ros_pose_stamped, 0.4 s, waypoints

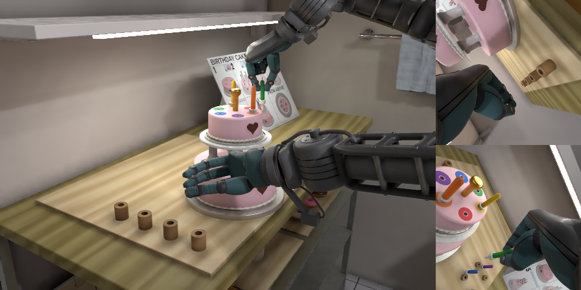R 521 -146 1104, -6 -35 -93, 99 -15 0, 0, tips 15 34 125, 17 54 126, 6 45 63, -10 43 56. L 656 197 994, 96 17 -23, -12 96 25, 0, tips 14 -42 124, 21 -52 126, 4 -51 125, -13 -51 122. Base. Camera 596 780 1288, 3 -94 -34, -100 -3 0
right_pose: {position: {x: 0.5213, y: -0.1460, z: 1.1039}, orientation: {x: 0.747, y: 0.640, z: -0.139, w: 0.117}}
right_gripper: {position: 0.0002}
right_thumb: {thumb_x: 0.0150, thumb_y: 0.0344, thumb_z: 0.1245}
right_index: {index_x: 0.0167, index_y: 0.0541, index_z: 0.1257}
right_middle: {middle_x: 0.0063, middle_y: 0.0452, middle_z: 0.0627}
right_ring: {ring_x: -0.0100, ring_y: 0.0426, ring_z: 0.0562}
left_pose: {position: {x: 0.6564, y: 0.1973, z: 0.9936}, orientation: {x: 0.030, y: 0.783, z: 0.134, w: 0.606}}
left_gripper: {position: 0.0000}
left_thumb: {thumb_x: 0.0143, thumb_y: -0.0421, thumb_z: 0.1243}
left_index: {index_x: 0.0212, index_y: -0.0516, index_z: 0.1260}
left_middle: {middle_x: 0.0041, middle_y: -0.0510, middle_z: 0.1250}
left_ring: {ring_x: -0.0130, ring_y: -0.0513, ring_z: 0.1217}
base: {forward: 0.0000, left: 0.0000, turn_left: 0.000}

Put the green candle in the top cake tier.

right_pose: {position: {x: 0.5696, y: -0.0944, z: 1.1839}, orientation: {x: 0.665, y: 0.725, z: -0.120, w: 0.132}}
right_gripper: {position: 0.0000}
right_thumb: {thumb_x: 0.0162, thumb_y: 0.0459, thumb_z: 0.1209}
right_index: {index_x: 0.0184, index_y: 0.0426, index_z: 0.1219}
right_middle: {middle_x: 0.0063, middle_y: 0.0445, middle_z: 0.0629}
right_ring: {ring_x: -0.0099, ring_y: 0.0427, ring_z: 0.0559}
left_pose: {position: {x: 0.6565, y: 0.1964, z: 0.9927}, orientation: {x: 0.028, y: 0.784, z: 0.134, w: 0.605}}
left_thumb: {thumb_x: 0.0145, thumb_y: -0.0451, thumb_z: 0.1232}
left_index: {index_x: 0.0216, index_y: -0.0492, index_z: 0.1248}
left_middle: {middle_x: 0.0041, middle_y: -0.0505, middle_z: 0.1248}
base: {forward: 0.0005, left: -0.0003, turn_left: 0.000}
